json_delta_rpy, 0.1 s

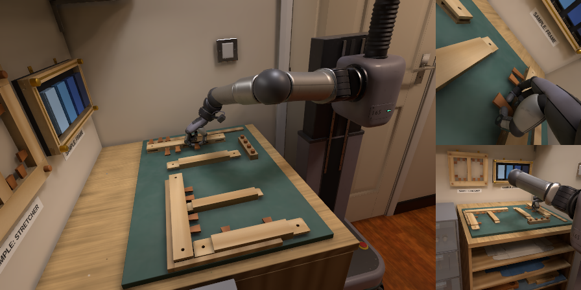R -67 -602 25, 4 0 -100, -5 -100 0, 5, tips 15 26 91, 15 50 92, 5 37 57, -8 35 50. Base. Camera 748 -654 449, -87 14 -46, 20 98 -8

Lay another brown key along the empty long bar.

{"arm": {"position": {"x": -0.3, "y": -1.0, "z": 0.0}, "grip": 0.00}}
